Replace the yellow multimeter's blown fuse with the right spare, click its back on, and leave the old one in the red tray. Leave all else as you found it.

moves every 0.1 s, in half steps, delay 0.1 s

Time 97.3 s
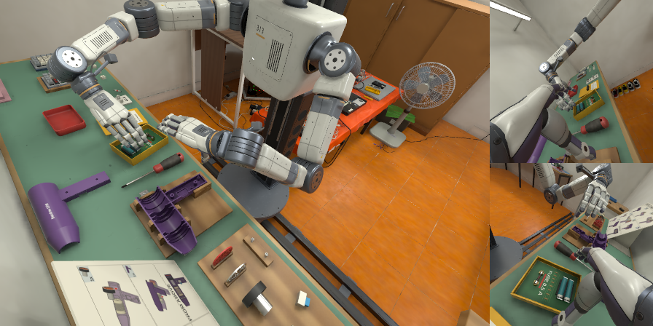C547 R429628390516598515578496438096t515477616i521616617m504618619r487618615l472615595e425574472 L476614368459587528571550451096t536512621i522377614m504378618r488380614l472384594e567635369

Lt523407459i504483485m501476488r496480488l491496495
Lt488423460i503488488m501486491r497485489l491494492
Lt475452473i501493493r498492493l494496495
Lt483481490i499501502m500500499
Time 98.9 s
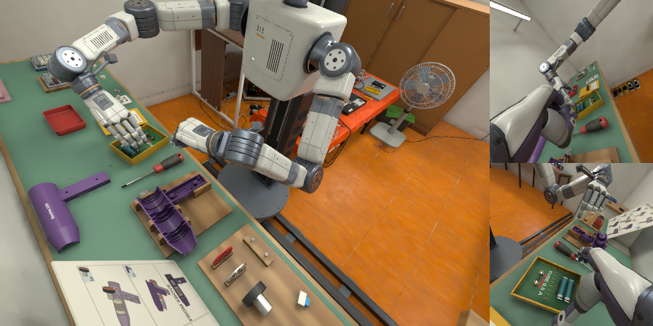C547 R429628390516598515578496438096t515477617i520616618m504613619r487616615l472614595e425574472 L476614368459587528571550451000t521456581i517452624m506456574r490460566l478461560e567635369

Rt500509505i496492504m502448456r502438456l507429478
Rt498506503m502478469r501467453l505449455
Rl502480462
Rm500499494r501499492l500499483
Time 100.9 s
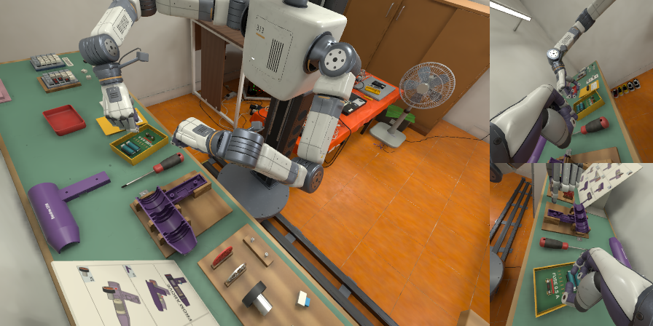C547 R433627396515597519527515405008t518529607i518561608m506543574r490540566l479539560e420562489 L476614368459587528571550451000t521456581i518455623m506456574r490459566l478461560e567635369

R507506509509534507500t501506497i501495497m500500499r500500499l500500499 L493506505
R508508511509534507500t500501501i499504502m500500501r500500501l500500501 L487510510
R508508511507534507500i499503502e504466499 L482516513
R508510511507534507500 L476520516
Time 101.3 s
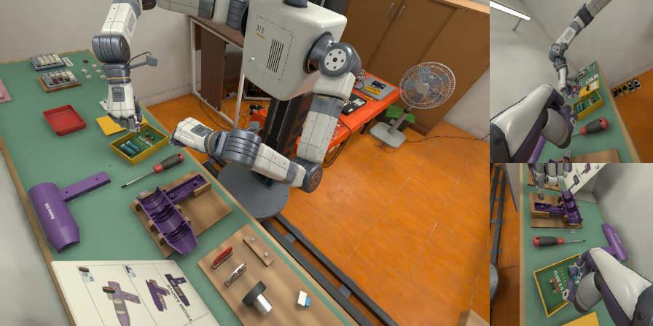C547 R434628398515596522505522402002t518534605i519559606m506543574r490540566l478539559e420557491 L475615370459587528571550451000t521456581i518455623m506456574r490459566l478461560e567635369

R508512511509534507500 L471524520
R508514511509534507500 L467524523
R506514511509534507500 L463528526
R507514509509534507500 L464530528
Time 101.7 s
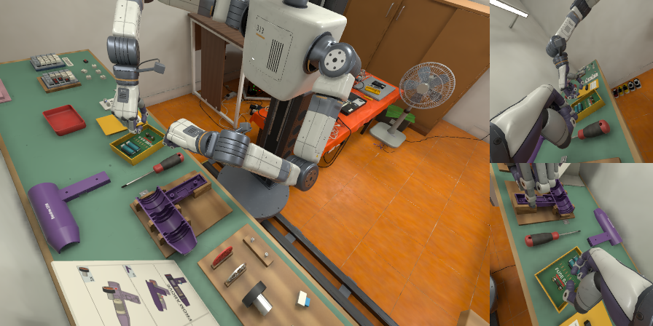C547 R436630401516596524482526405005t518533606i518561608m506543574r490540566l478539560e421552490 L469620373459587528571550451000t521456581i518455623m506456574r490459566l478461560e564636372

R507514509509534507500 L465528525
R508514511509534507500 L467526523
R508514511507532507500e507480481 L470522518
R505512509507530507500 L476518518e494500503
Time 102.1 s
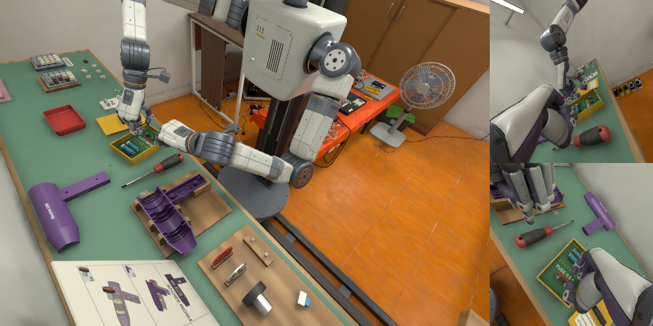C547 R437633403517595525460530413005t518533606i518561608m506543574r490540566l478539560e422549488 L462625378459587528571550451000t521456581i518455623m506456574r490459566l478461560e561638375

R505510507507524505500 L482514513e501498494
R503506504505518503500 L487510510e504496489
R502504502 L493506505e503498493
hold
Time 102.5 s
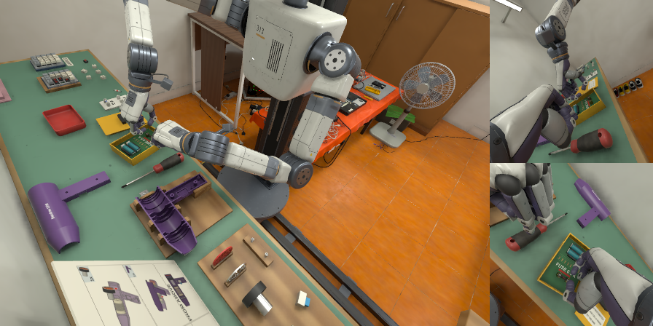C547 R438635404518595526446531422005t518533606i518561608m506543574r490540566l478539560e423546485 L459628380459587528571550451000t521456581i518455623m506456574r490459566l478461560e560638375

hold
hold
R502520500 L481506511
R502538500 L461512526e482494501
R500548500 L438522543e471488496
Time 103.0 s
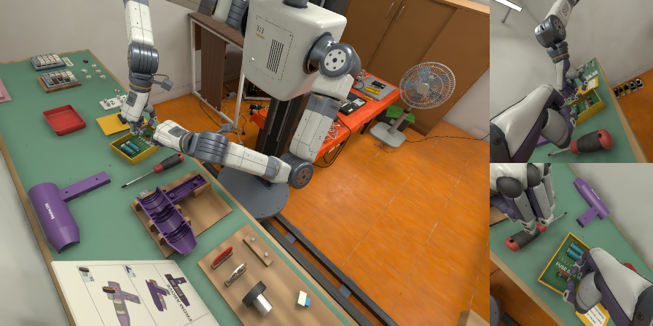C547 R438635404518595526446531422005t518533606i518561608m506543574r490540566l478539560e423546484 L458628381459587528571550451000t521456581i518455623m506456574r490459566l478461560e560637375

R498540500 L428528549500498500500e470482488
R500532500 L438538543e473488496
R500522500 L456540531e485492496
R500512500 L476538516e499496492
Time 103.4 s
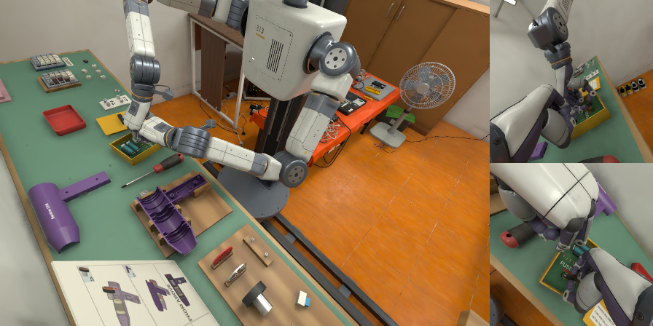C547 R438644404518595526446532422005t518533606i518561608m506543574r490540566l478539560e423551482 L445633389459587528572549451000t521456581i518455623m506456574r490459566l478461560e554635374

Rt500505500i501495500 L487534508e503498493
L493532505
R502502502502498500500i500495500 L493534505
Rt500497500i500495500 L495528505
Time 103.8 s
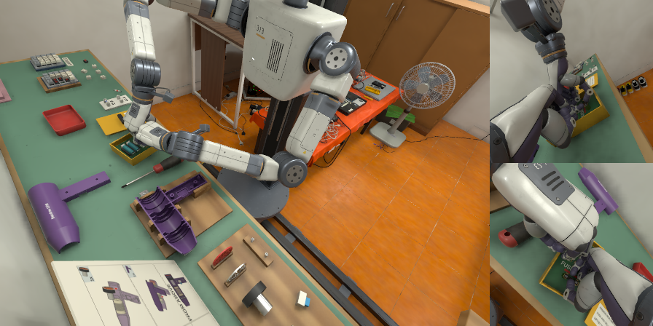C547 R438645404518595526446531422000t517536606i519558608m506543574r490540566l478539560e423551482 L442640392459587528572550451000t521456581i518455623m506456574r490459566l478461560e554634373

R500502500i500495500 L500522500
R500502498500500500500t500497500i500497500 L504522497i500498501
Rt501503498i501497497m500500499r500500499l501500499 L504528497
Rm500500497r500500497l501500498 L502530498i500499501
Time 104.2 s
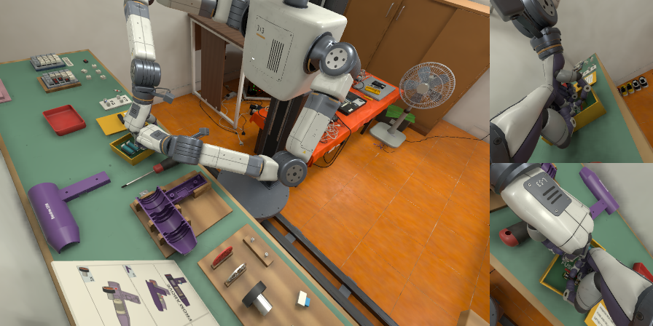C547 R438645404518595527447532422000t517534606i519554608m506543574r490540566l478539560e423552481 L442643392458586528571551451000t521456581i517453624m506456574r490459566l478461560e555635374

Rt500505498i501496497l501500497
Rt500504499i501495498m500500497r500500497 L498528500499500496500
Rt500504499m500500497r500500497l500500498
Rt500505499i501494497m500500497l500500498
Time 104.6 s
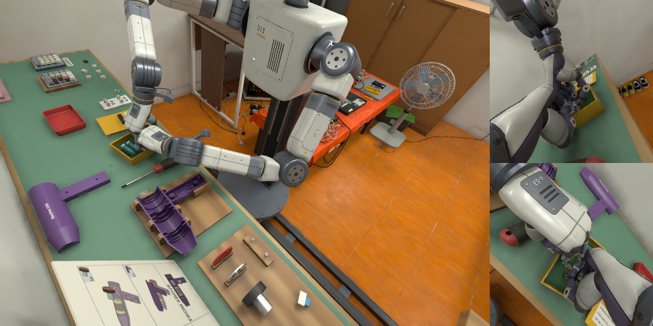C547 R438645404518595526447532422000t518537605i519554607m506543571r490540563l479539557e423552481 L442643392457586529571551452000t521456581i517451625m506456574r490459566l478461560e555635374

Rt500506498i501493496m500500497r500501497l500500498
Ri501492495m500500497l500501498 Li499500500
Rt501507497i502491495r500501498l501501498 Li499501500
Rt501507496i502490494m500501498r500501498
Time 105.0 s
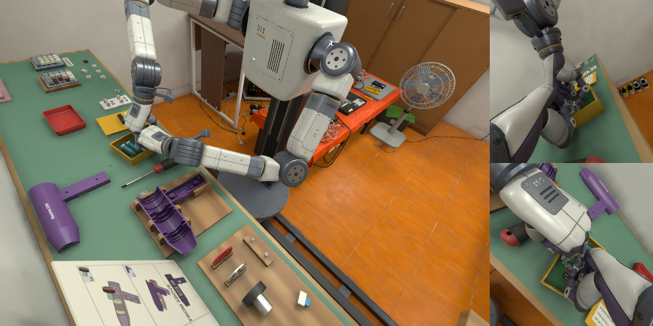C547 R439645404518595526447532422000t518538605i519554608m506544567r490541560l478540555e423552481 L442643392457586529571552452000t521456581i517451625m506456574r490459566l478461560e555636374

Rt501508496i501490494m500501498r500501498l500501498
R500500498
R500498498t501510495i500489493m500500498r500501498l500501498 Li500502499
R498496500
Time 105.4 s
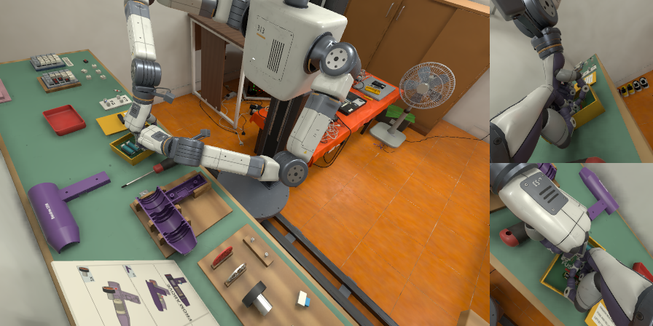C547 R439645404518595526447532422000t518538605i519554608m506545565r490542558l478541553e423552481 L442643392457586529571552452000t521456581i517451625m506456574r490459566l478461560e555636374

R496492501
R496490501
R498488498 Li500504499
R498486498i503487491m500501499r499501499
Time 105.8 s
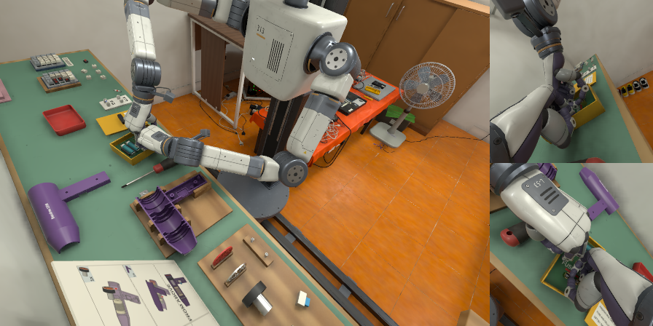C547 R439644404518595527447532422000t518539606i519554609m506544563r490542557l478542551e423551482 L442643392457586529571552452000t521456581i517451625m506456574r490459566l478461560e555636375

R498486498 Li500503499
R494492499
R493490497
R496480499 Li500502499
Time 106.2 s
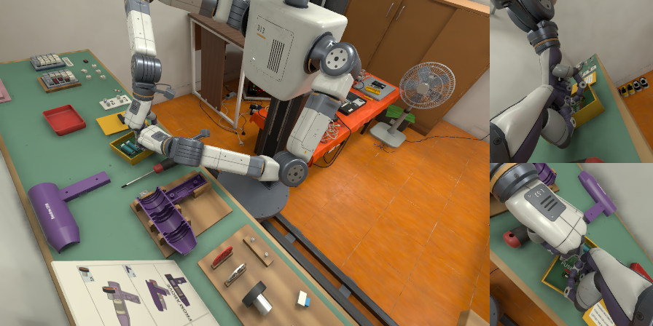C547 R439642404518595526447532422000t518538606i519553608m506545562r490543556l478542551e423550482 L442643392457586529571552452000t521456581i517452625m506456574r490459566l478461560e555636375

R498478498
R498486498 Li500501499
hold
hold
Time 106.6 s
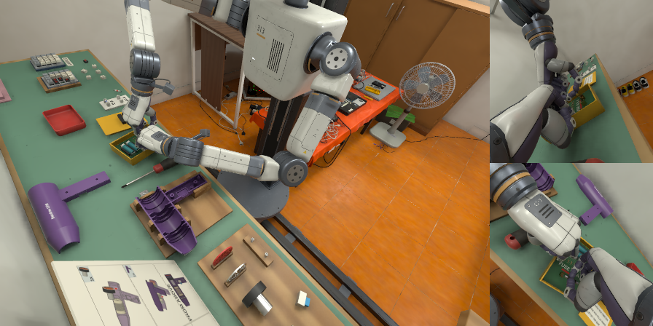C547 R439638404517595526447532422000t518538606i519553608m506545562r490543556l478542551e423548484 L442643392457586529571551452000t521456581i517452624m506456574r490459566l478461560e555636375

Li500500499
hold
Rt501512493
R495504497
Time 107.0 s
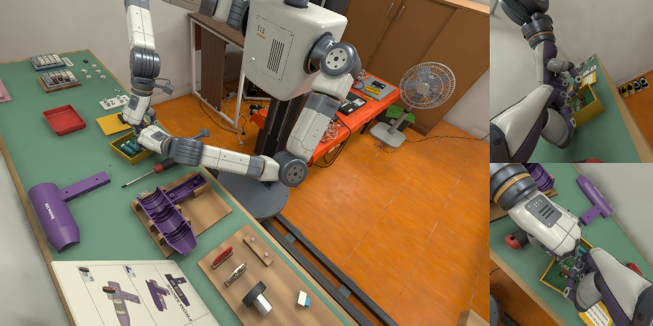C547 R439638404517595526447532422000t518537607i519552608m506545562r490543556l478542551e423548484 L442643392457586529571551452000t521456581i517452624m506456574r490459566l478461560e555636375

R493504497
R493504497 Li500499500
hold
hold
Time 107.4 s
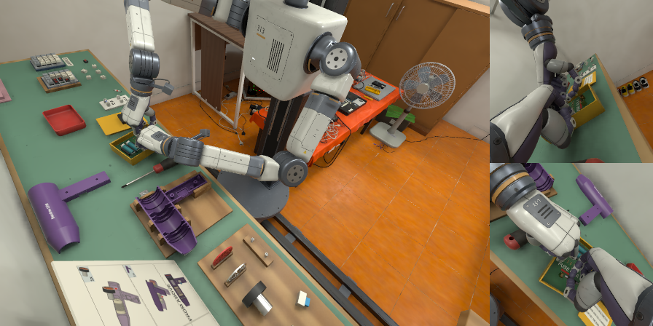C547 R438638404518595526447532422000t518538607i519553608m506545562r490543556l478542551e423548483 L442643392457586529571551452000t521456581i517452624m506456574r490459566l478461560e555636375

R498480498498494502500 L498518500
R492458499497486505500e503474518 L496508501i499499500
R466446503493476507500e500474538 L494500503
R433456512491470507500e496488553 L494490503
R405474516491466507500i502489494e491508562 L502472498i499499501
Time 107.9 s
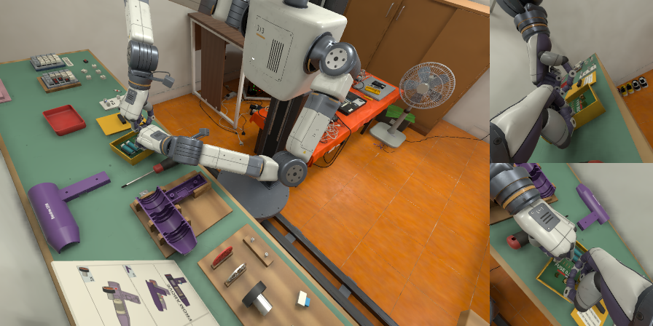C547 R436632404513596525453528417000t518538607i519553608m506545562r490543556l478542551e423545487 L442643392458586528572550452000t521456581i517453624m506456574r490459566l478461560e555635374

R390490520491466509500e490520556 L513452490
R386500521491466509500e491528548 L535436475i500499500
R384500521489466510500e492532544 L555428462
R384500519489466510500e493536535 L571430449i500501500
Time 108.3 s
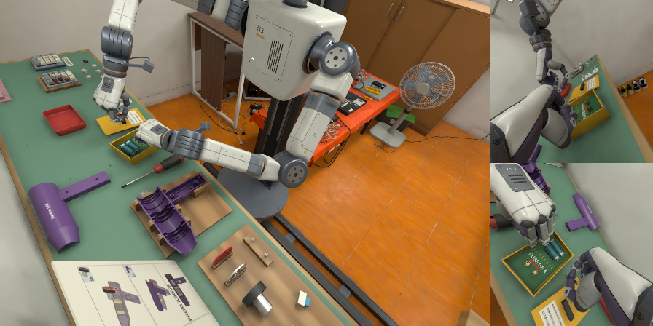C547 R416628407502598521471521407000t518538607i520552609m506545562r490543556l478542551e421548498 L444635390459587528572550451000t521456581i517452624m506456574r490459566l478461560e555633371

R382500521489466510500 L581434444i500502500
R384502521491466509500 L581442444i500501500
R384502521492466511500 L577448446i500499500
R382502521492466511500 L564456456
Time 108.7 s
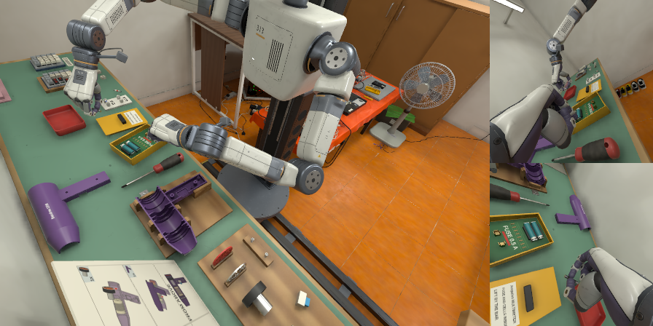C547 R393628411493599514491513401000t518538607i520552609m506545562r490543556l478542551e420556503 L458622380458587528572550452000t521456581i517454624m506456574r490459566l478461560e565630363

R384502521490466512500 L550466466
R388506520490464512500 L526482482i500498501
R398512519490464512500 L511494492i500498501
R433522512491470509500
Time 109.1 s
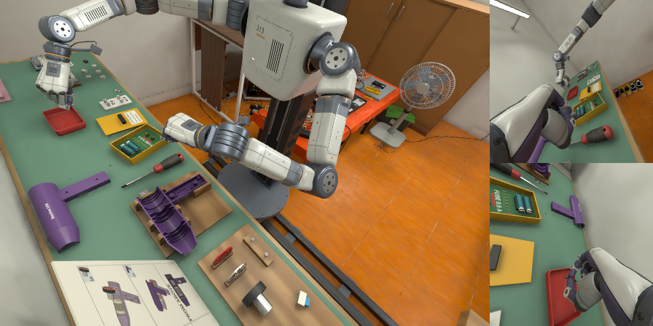C547 R371628414484599505513507401000t518538607i520552609m506545562r490543556l478542551e419565500 L469615374459587528572550452000t521456580i518454624m506456574r490459566l478461560e573627359

R467526507495478507500
R490520503497488505500 L500500500
R498508502499496504500e498496498
Re499492504
